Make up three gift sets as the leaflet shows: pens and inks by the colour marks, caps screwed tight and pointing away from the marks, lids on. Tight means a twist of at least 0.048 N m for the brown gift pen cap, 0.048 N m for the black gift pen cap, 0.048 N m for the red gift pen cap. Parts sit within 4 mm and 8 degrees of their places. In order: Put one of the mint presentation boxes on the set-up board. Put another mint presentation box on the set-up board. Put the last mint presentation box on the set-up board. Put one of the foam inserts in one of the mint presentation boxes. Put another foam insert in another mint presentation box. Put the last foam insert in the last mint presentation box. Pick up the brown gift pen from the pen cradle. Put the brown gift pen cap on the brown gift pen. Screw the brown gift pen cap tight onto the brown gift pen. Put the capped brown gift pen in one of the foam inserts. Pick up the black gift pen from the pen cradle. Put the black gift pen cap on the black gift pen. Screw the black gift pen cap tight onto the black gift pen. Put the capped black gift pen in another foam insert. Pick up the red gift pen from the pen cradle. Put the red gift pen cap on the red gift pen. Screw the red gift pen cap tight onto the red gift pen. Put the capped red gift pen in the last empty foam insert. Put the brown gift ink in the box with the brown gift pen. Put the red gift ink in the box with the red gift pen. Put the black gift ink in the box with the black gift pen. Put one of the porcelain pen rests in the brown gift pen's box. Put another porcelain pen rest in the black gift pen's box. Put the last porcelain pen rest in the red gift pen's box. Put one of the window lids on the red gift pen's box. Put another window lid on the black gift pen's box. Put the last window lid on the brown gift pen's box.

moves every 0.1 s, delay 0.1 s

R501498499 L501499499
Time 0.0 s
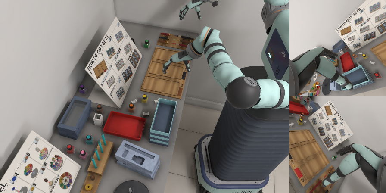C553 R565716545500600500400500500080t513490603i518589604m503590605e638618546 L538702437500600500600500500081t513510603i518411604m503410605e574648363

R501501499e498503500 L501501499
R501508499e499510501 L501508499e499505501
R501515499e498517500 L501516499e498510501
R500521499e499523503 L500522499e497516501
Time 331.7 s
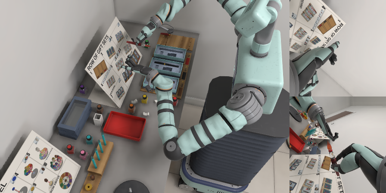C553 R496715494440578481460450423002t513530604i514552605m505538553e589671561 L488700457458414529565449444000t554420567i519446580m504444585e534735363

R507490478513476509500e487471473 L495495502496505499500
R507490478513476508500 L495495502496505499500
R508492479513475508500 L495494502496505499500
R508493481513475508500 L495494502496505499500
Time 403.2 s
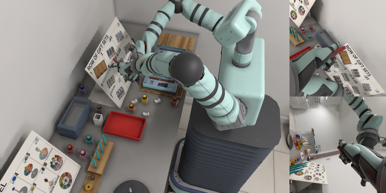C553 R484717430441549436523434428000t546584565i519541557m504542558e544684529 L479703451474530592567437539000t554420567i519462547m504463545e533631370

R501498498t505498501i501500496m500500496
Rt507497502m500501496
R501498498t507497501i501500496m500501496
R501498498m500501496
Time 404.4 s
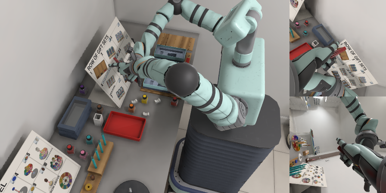C553 R483716428443546433526433431000t554581567i519538550m505538547e543684527 L480702452486521597566429525000t554420567i519463547m504463545e530634364

R501497497495496503500m500502497 L506492497523519490500
R502497497495495503500 L506491496523519490500t497499499
R502496498495495503500 L506491495523520490500t496498499
R502496499495496503500 L505491495523520489500t495498499e483555475
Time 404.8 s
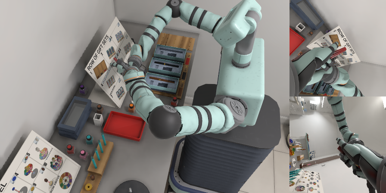C553 R484716427446539425534428439000t554581567i519537548m505537545e542687526 L484698452514489598555418483000t551418566i519462547m504463545e519654343

R502497499495496503500 L504491494523520489500t495498499
R502497499495495503500 L504491493524519490500
R502497499495495503500 L503492493524519489500
R502497499495496503500 L502493492523520489500e485543507
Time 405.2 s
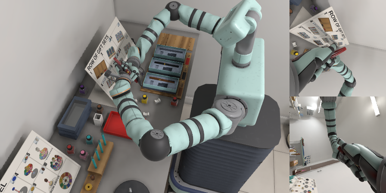C553 R484715426450531419541426447000t554581567i519537548m505537545e540690524 L486694449536455582531423444000t546416565i519462547m504463545e513675336

R502497499494496503500 L502494492523520489500e485547511
R503497500494495503500e495507492 L501495492523519489500e486550515
R503497500494495503500 L500495492523519489500e488553520
R503496499494495503500 L500495492523519489500e491555525
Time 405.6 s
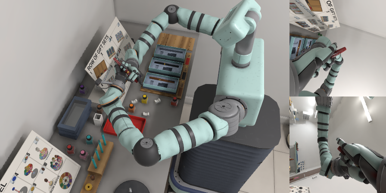C553 R484714425456522413547423457000t554581566i519537547m505537545e539693522 L486690444546426549499444417000t546416565i519462547m504463545e507693340

R503497499495496503500 L499497491523519489500e494556531
R503497499495496503500 L498498491523520489500e497554536
R502497500494496503500 L498498493521518490500e499546538
R502497500495496503500 L498499495518515491500e502536534
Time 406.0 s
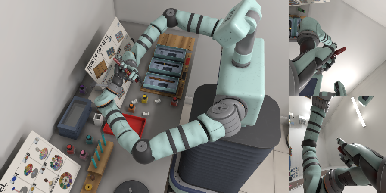C553 R485713424462512408553422468000t553582566i519537547m505537545e537698518 L485689438540408505463479409000t546416565i519462548m504463545e505720355

R502497500497498502500 L499499496513511493500
L501499498507505497500
hold
hold
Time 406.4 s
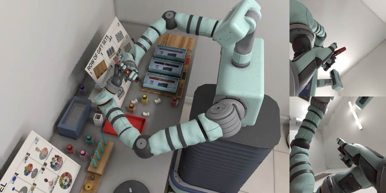C553 R485712424463509407555422471000t553582566i519537547m505537545e537699517 L484689437534407491454492412000t546416565i519462548m504463545e505725361

hold
hold
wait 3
Ri500501498m500502498
Ri500501504m500501505
